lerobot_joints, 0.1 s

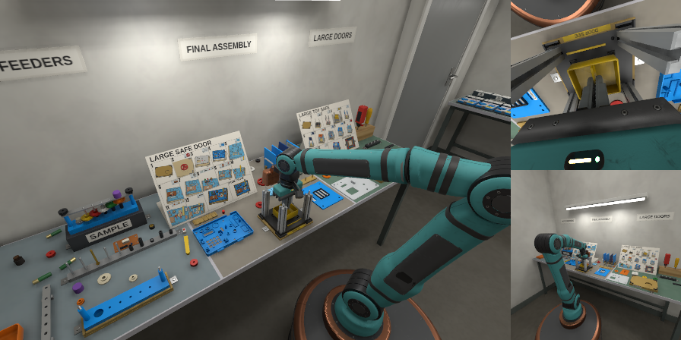R joints -3 -20 129 0 70 17, 437 22 69, 0 0 -100, 24 97 0, 3. Base. Camera 13 672 771, 56 -61 -56, -73 -68 1
{"j1.pos": -3.4, "j2.pos": -19.6, "j3.pos": 129.2, "j4.pos": -0.1, "j5.pos": 70.0, "j6.pos": 17.0, "grip.pos": 3, "forward.pos": 0.0, "left.pos": 0.0, "turn_left.pos": 0.0}

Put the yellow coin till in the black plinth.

{"j1.pos": -3.4, "j2.pos": -19.5, "j3.pos": 129.9, "j4.pos": -0.1, "j5.pos": 69.3, "j6.pos": 17.1, "grip.pos": 0, "forward.pos": 0.0, "left.pos": 0.0, "turn_left.pos": 0.0}
